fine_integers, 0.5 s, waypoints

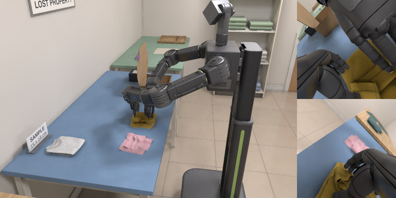R 427 60 60, 1 3 -100, 0 100 3, 51, tips 13 7 104, 18 71 105, 4 71 105, -11 71 103, -23 74 91. L 531 61 59, 0 4 -100, 0 100 4, 51, tips 13 -8 104, 18 -71 105, 3 -71 105, -11 -71 102, -23 -74 92. Base. Camera 183 1440 821, 17 -89 -42, -98 -19 -1
42727,6040,6015,4,31347,436,5148,1251,708,10449,1757,7112,10495,364,7120,10495,-1061,7106,10256,-2286,7366,9129,53086,6122,5946,-12,31389,601,5119,1283,-756,10438,1765,-7138,10479,322,-7131,10516,-1053,-7139,10217,-2304,-7374,9156,0,0,0

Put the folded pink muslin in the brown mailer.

42773,5452,6348,4,31386,1556,5130,1266,691,10404,1753,7117,10492,340,7158,10515,-1058,7123,10257,-2344,7323,9171,53099,5514,6396,8,31320,1636,5156,1283,-670,10457,1769,-7123,10479,337,-7180,10470,-1061,-7139,10229,-2306,-7377,9154,4,-15,0
